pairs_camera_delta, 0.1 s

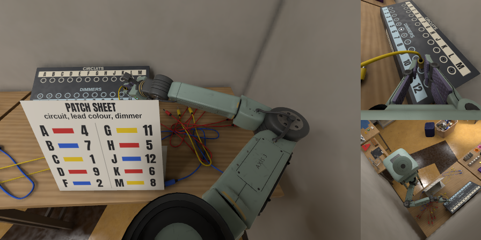R -236 -138 626, -71 -14 69, 40 -88 24, 15. Base. Head -2 47. Camera 1313, 0 -68 -73

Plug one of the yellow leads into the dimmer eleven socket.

position x=+1 y=+2 z=+11 rotation rx=+0.0 ry=+0.1 rz=+0.1 grip=-14
